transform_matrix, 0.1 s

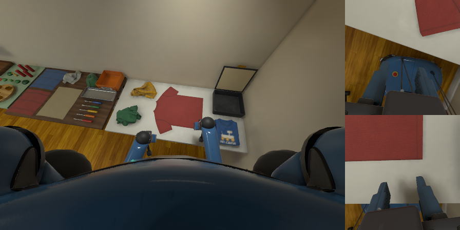R 391 -189 135, 26 0 -96, 0 -100 0, 45. L 310 150 134, 27 0 -96, 0 -100 0, 45. Base. Head 0 63. Camera 85 1 927, 46 0 -89, 0 -100 0
right matrix: 0.965 -0.004 0.264 0.391 -0.004 -1.000 -0.001 -0.189 0.264 0.000 -0.965 0.135; gripper: 0.045
left matrix: 0.964 -0.002 0.265 0.310 -0.002 -1.000 -0.002 0.150 0.265 0.001 -0.964 0.134; gripper: 0.045
base: 0.000 0.000 0.000
head: 0.003 1.097

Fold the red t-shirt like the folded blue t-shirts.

right matrix: 0.966 -0.004 0.258 0.395 -0.004 -1.000 0.000 -0.190 0.258 -0.001 -0.966 0.133
left matrix: 0.965 -0.002 0.262 0.315 -0.003 -1.000 0.000 0.150 0.262 -0.001 -0.965 0.132
base: 0.030 -0.001 -0.055
